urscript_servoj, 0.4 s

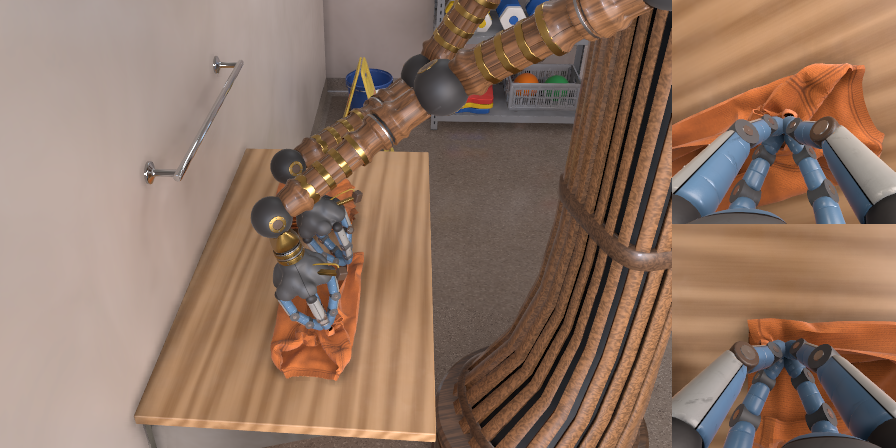R joints 38 28 -71 69 44 -98 -4, 531 -151 35, -42 13 -90, 81 51 -30, 0, tips 0 -8 180, 8 2 180, -1 12 179, -13 0 178. L joints -48 55 100 55 -74 -80 -99, 626 89 60, -31 9 -95, -5 99 11, 1, tips 0 8 179, 8 -2 180, 0 -13 179, -12 1 179. Torso joints 617. Base. Camera 788 1174 1080, -14 -81 -57, -98 20 -3
servoj([0.6628, 0.4842, -1.2479, 1.1993, 0.7718, -1.7177, -0.0628]) # right
rq_move(255) # right
set_thumb([0.000, -0.008, 0.180]) # right
set_index([0.008, 0.002, 0.180]) # right
set_middle([-0.001, 0.012, 0.179]) # right
set_ring([-0.013, 0.000, 0.178]) # right
servoj([-0.8376, 0.9569, 1.7435, 0.9579, -1.2962, -1.3901, -1.7270]) # left
rq_move(253) # left
set_thumb([0.000, 0.008, 0.179]) # left
set_index([0.008, -0.002, 0.180]) # left
set_middle([0.000, -0.013, 0.179]) # left
set_ring([-0.012, 0.001, 0.179]) # left
set_torso([0.617])
set_base([0.000, 0.000, 0.0000])

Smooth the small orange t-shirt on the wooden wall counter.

servoj([0.6618, 0.4848, -1.2474, 1.1978, 0.7729, -1.7179, -0.0637]) # right
set_thumb([0.000, 0.019, 0.161]) # right
set_index([-0.030, 0.000, 0.151]) # right
set_middle([0.000, -0.025, 0.152]) # right
set_ring([0.021, 0.000, 0.153]) # right
servoj([-0.7611, 0.9413, 1.7046, 0.8191, -1.3201, -1.3778, -1.6877]) # left
rq_move(255) # left
set_thumb([0.000, -0.017, 0.162]) # left
set_index([-0.027, 0.000, 0.152]) # left
set_middle([0.000, 0.022, 0.153]) # left
set_ring([0.022, 0.000, 0.153]) # left
